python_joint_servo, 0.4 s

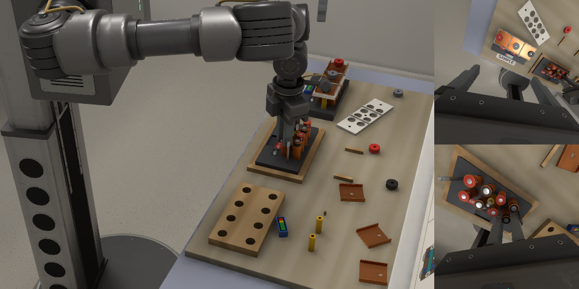R joints 100 4 -113 97 -67 7 -30, 487 -41 90, 0 -1 -100, 54 -84 1, 17. L joints 125 30 -121 96 -75 28 152, 547 271 277, 0 0 -100, 0 -100 0, 110. Torso joints 744. Base. Camera 526 -1225 949, -13 79 -60, 99 16 -1
right.servo_j([1.743, 0.061, -1.971, 1.691, -1.172, 0.126, -0.521])
right.gripper.move(0.017)
left.servo_j([2.181, 0.520, -2.111, 1.679, -1.306, 0.496, 2.653])
left.gripper.move(0.110)
torso.move(0.744)
base.move(0.000, 0.000, 0.000)

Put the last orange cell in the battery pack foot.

right.servo_j([1.739, 0.060, -1.973, 1.688, -1.170, 0.124, -0.523])
right.gripper.move(0.012)
left.servo_j([2.181, 0.519, -2.112, 1.679, -1.306, 0.496, 2.652])
